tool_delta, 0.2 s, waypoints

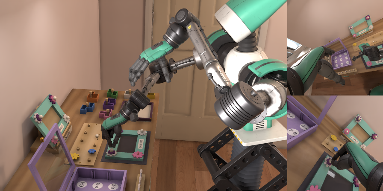R -110 761 1215, -3 100 -1, -100 -3 -1, 0, tips 14 37 125, 17 48 124, 6 44 69, -10 41 61, -22 40 55. L 33 429 1082, 0 100 0, 99 0 15, 96, tips 15 12 123, 21 -106 124, 4 -106 125, -13 -107 122, -28 -104 102. Camera 1617, 1 41 91, 100 -2 0

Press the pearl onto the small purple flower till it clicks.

R485507493500500499509t501491499i498518501m500500505r500498504l501499503 L500501500
